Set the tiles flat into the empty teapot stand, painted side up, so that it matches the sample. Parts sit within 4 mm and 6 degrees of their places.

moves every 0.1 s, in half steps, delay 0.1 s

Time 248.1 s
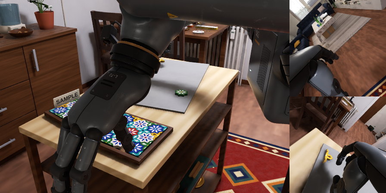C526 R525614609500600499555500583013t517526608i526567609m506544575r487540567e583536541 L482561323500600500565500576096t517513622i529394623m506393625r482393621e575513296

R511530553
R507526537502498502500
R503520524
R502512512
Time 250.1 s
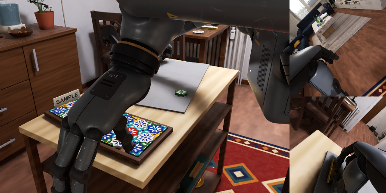C526 R527624620500600500555501584004t518530607i525558608m506544572r487540564e577545540 L482561323500600500565500576096t517513622i529394623m506393625r482393621e575513296

R497480494m500500497r500500497
R493472481500498500500m500500497r500500497
R485468466500494500500m500500497r500500497
R476468445500488500500
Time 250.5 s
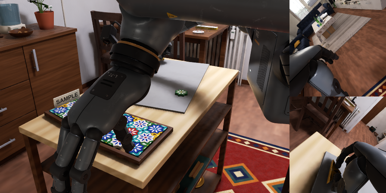C526 R526619618500600500554500584003t517531607i525557609m506544569r487540560e579542541 L482561324500600500565500576096t517513622i529394623m506393625r482393621e575513296

R467474424498484498500m500500497r500501498e531458502
R459484405498482498500e526460498
R453494389498480500500
R452500381498478500500m500501498r500501498
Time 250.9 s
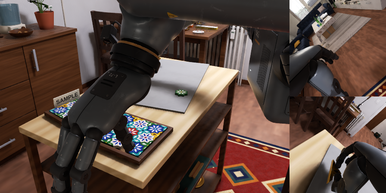C526 R517613597500600500541500591003t517531607i525557609m506544565r487541558e586533541 L482561323500600500565500576096t517513622i529394623m506393625r482393621e575513296

R454502383498476500500
R454504381498476500500
R456504383500478500500
R456504381500478500500
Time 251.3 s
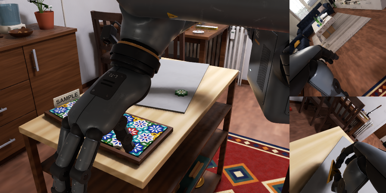C526 R509613575500600500527500596004t517531607i525557609m506545564r486542556e587531541 L482561323500600500565500576096t517513622i529394623m506393625r482393621e575513296

R458504383498478498500
R460504380498476498500e473500496
R462502382498476500500e465500493
R464502382498478500500e463506493
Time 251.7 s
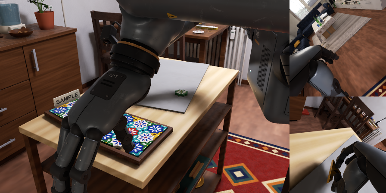C526 R499613546500600500508500600004t517531607i525557609m506545564r486542556e581533540 L482561323500600500565500576096t517513622i529394623m506393625r482393621e575513296

R466502380498478500500e456508490
R470504381500478500500e454510488
R470502381500476500500e447512483
R471502379500476500500e443510479
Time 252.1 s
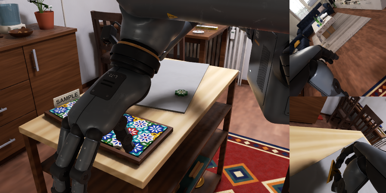C526 R492613520500600500491500600004t517531607i525557609m506545564r486542556e570536538 L482561323500600500565500576096t517513622i529394623m506393625r482393621e575514296

R474502380500478500500t501506498i499493496r500501500
R478504380498478500500
R480504380498476500500
R481502377500476500500e434510457
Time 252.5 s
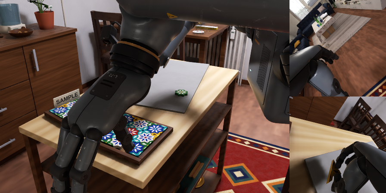C526 R488613498500600500476500597004t517530608i525557609m506545564r486543556e560538533 L482561323500600500565500576096t517513622i529394623m506393625r482393621e575513296

R483502377500478500500
R483500377500478500500
R485502377498476500500e436512442
R487502377498476500500e441510435
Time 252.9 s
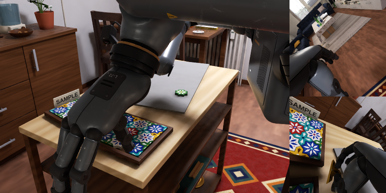C526 R484613468500600500458500591004t517530608i525557609m506545564r486543556e542543520 L482561323500600500565500576096t517513622i529394623m506393625r482393621e575513296

R492502378498476500500e444506431
R491502376500478500500
R491500376500478500500
R493500376498476500500e458508415
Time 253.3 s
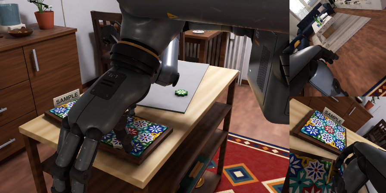C526 R482613441500600500443500582004t517530608i525557609m506545564r486543556e530546503 L482561323500600500565500576096t517513622i529394623m506393625r482393621e575513296

R494502380498476502500e464504412
R495502392498480502500e473502421
R498504407498482500500e480500430
R497508430498486500500
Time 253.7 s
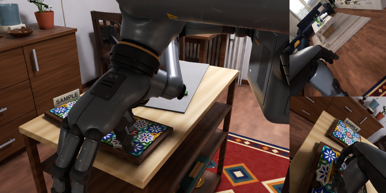C526 R481613420500600500432500574004t517530608i525557609m506545564r486543556e525547489 L482561323500600500565500576096t517513622i529394623m506393625r482393621e575513296

R498514454500492502500
R498514474500496502500
R500512486498496500500
R501508494498498500500
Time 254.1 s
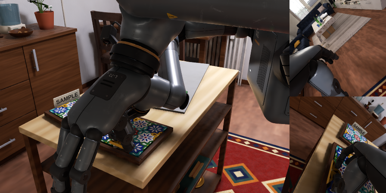C526 R481615411500600500428500569004t517530608i525557609m506545564r486543556e523548479 L482561323500600500565500576096t517513622i529394623m506393625r482393621e575513296

hold
R500502500
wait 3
R500510502498502498500
R500518502496504499500
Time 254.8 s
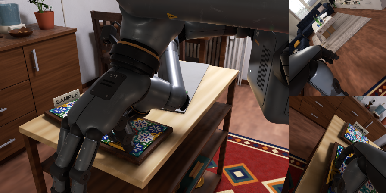C526 R481615410500600499428500569004t517530608i525557609m506545564r486543556e523549479 L482561323500600500565500576096t517513622i529394623m506393625r482393621e575513296

R500518500
R500512500
R500512500
R502512502
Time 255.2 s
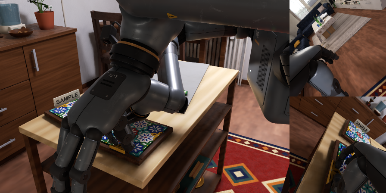C526 R481618410500600497429502570004t517530608i525557609m506545564r486543556e524551479 L482561323500600500565500576096t517513622i529394623m506393625r482393621e575513296

R505510507
R508504513
R510502517
R510502515
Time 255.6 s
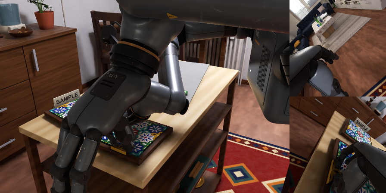C526 R482620411500600498429502570004t517530608i525557609m506545564r486543556e524551480 L482561323500600500565500576096t517513622i529394623m506393625r482393621e575513296

R507504509
R503504506500500498500
R502506502
R502508500
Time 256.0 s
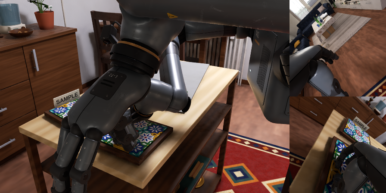C526 R483620414501600497429502570004t517530608i525557609m506545564r486543556e524551483 L482561323500600500565500576096t517513622i529394623m506393625r482393621e575513296

R500508500
hold
hold
hold
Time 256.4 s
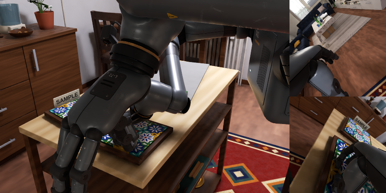C526 R483621414501600497429502570004t517530608i525557609m506545564r486543556e524552483 L482561323500600500565500576096t517513622i529394623m506393625r482393621e575513296

R500500500t501504499i500497499
R500498500t500499500i500499500
R500488502i500501500
R501478504500498500500t500498500i500502500e499480508
R499472510500490500500t500497500i500505500m500500501r500499501e501470520
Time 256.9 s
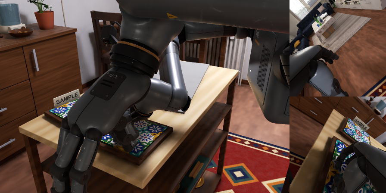C526 R483619414501600497429503570005t517529608i525557609m506545564r486543556e524551483 L482561323500600500565500576096t517513622i529394623m506393625r482393621e575513296

R498470516500478500500t500492500i501510500m500499505r500499505
R496470529500464500500t500489501i501514500m500498507r500497506
R495468541500454500500t501488503i502517501m500499507r500498507
R493454553500442500500t500490503i501513502m500500506r500499505
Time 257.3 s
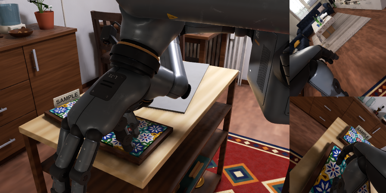C526 R483611420501600498414502551023t517518609i526573610m506543571r487540563e527544495 L482561323500600500565500576096t517513622i529394623m506393625r482393621e575513296

R492440560500434500500t500494501m500501504r500500504e553440606
R492432562500430500500e567436604
R494436559500430500500
R492454560500430502500
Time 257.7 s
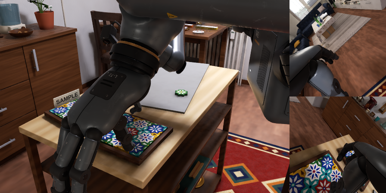C526 R481597433501600499400501502033t517512610i527580611m506544575r487540566e540532516 L482561323500600500565500576096t517513622i529394623m506393625r482393621e575513296

R492476562500430502500
R490492564500428500500
R492500562500430500500
R491502556500438500500
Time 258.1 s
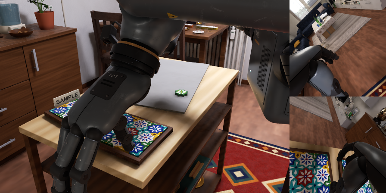C526 R479594446501600500413501451033t517512610i527580611m506544575r487540566e555528529 L482561324500600500565500576096t517513622i529394623m506393625r482393621e575513296

R492502545500448500500e528474512
R494502533498460500500e517480506
R495502523498472500500
R496502515500482500500
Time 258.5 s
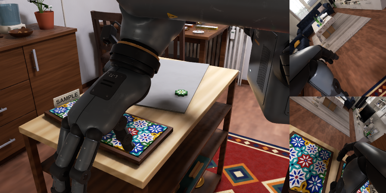C526 R478594453500600499432499427033t517512610i527580611m506544575r487540566e559525531 L482561323500600500565500576096t517513622i529394623m506393625r482393621e575513296

R499502508502490500500
hold
hold
hold
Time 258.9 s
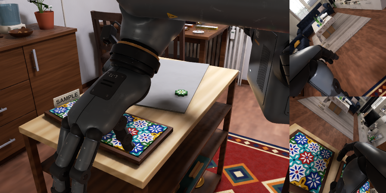C526 R478594454500600500435500424033t517512610i527580611m506544575r487540566e559526531 L482561323500600500565500576096t517513622i529394623m506393625r482393621e575513296

hold
hold
hold
hold
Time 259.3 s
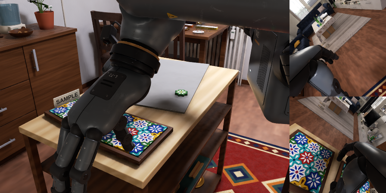C526 R478594454500600500435500424033t517512610i527580611m506544575r487540566e559526530 L482561323500600500565500576096t517513622i529394623m506393625r482393621e575513296

hold
hold
hold
hold
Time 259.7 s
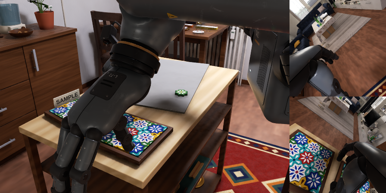C526 R478594454500600500435500424033t517512610i527580611m506544575r487540566e559526530 L482561323500600500565500576096t517513622i529394623m506393625r482393621e575513296

done
